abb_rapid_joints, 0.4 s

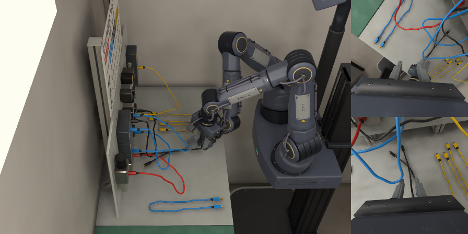R joints -33 58 10 114 -109 57 139, 466 25 71, 71 -11 -70, -13 -99 2, 27. L joints -65 29 -64 107 11 55 37, 428 146 229, 11 -7 -99, 61 -78 12, 39. Torso joints 570. Base. Camera 554 1254 1466, -2 -71 -71, -100 2 0
T_ROB_R: MoveAbsJ [-32.9,58.0,10.3,114.3,-108.9,56.9,139.4], vmax, fine, tool0;
T_ROB_R: g_MoveTo 27.4;
T_ROB_L: MoveAbsJ [-65.2,28.6,-63.8,106.6,10.8,55.3,36.7], vmax, fine, tool0;
T_ROB_L: g_MoveTo 39.4;
Set_torso [569.8];
Set_base [0.0,0.0,0.0];

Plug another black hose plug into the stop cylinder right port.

T_ROB_R: MoveAbsJ [-26.3,63.3,6.8,96.2,-110.0,48.1,127.2], vmax, fine, tool0;
T_ROB_L: MoveAbsJ [-59.4,25.0,-67.9,110.6,12.6,59.4,34.2], vmax, fine, tool0;
